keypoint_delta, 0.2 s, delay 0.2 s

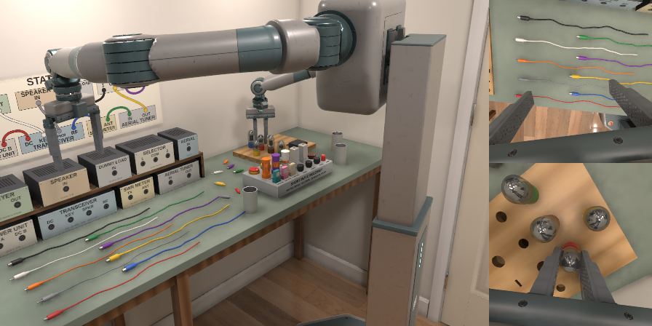R 53 694 1986, 0 100 0, -100 0 -7, 32. L -467 435 1156, 0 100 0, 51 0 86, 128. Base. Camera 1577, -1 37 93, 100 3 0

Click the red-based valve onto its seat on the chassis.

R500429491468500499530500504 L500500500500500500500500500
